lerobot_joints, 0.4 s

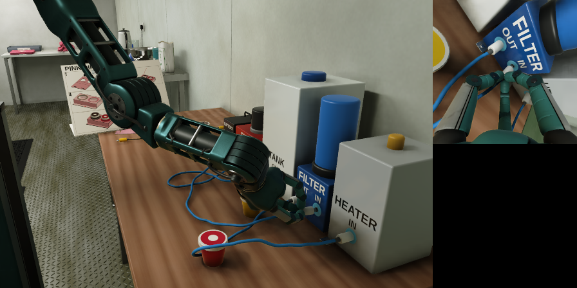R joints 54 35 48 42 -98 -11, 523 -322 60, 80 3 -60, 33 -86 39, 5, tips 0 -11 153, 7 4 150, -11 6 153. Torso joints 716. Base. Camera 121 -869 450, 34 87 -35, 93 -37 0
{"j1.pos": 54.1, "j2.pos": 35.3, "j3.pos": 47.9, "j4.pos": 42.2, "j5.pos": -98.5, "j6.pos": -11.3, "grip.pos": 3, "thumb_x.pos": 0.0, "thumb_y.pos": -10.9, "thumb_z.pos": 152.9, "index_x.pos": 7.0, "index_y.pos": 4.0, "index_z.pos": 150.5, "middle_x.pos": -11.1, "middle_y.pos": 6.4, "middle_z.pos": 152.8, "t1.pos": 715.8, "forward.pos": 0.0, "left.pos": 0.0, "turn_left.pos": 0.0}

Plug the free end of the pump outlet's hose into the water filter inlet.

{"j1.pos": 54.6, "j2.pos": 41.4, "j3.pos": 31.2, "j4.pos": 45.5, "j5.pos": -91.8, "j6.pos": -22.4, "grip.pos": 0, "thumb_x.pos": 0.0, "thumb_y.pos": -6.2, "thumb_z.pos": 150.8, "index_x.pos": 4.4, "index_y.pos": 3.0, "index_z.pos": 149.4, "middle_x.pos": -3.5, "middle_y.pos": 1.9, "middle_z.pos": 148.7, "t1.pos": 715.8, "forward.pos": 0.1, "left.pos": 0.0, "turn_left.pos": 0.0}
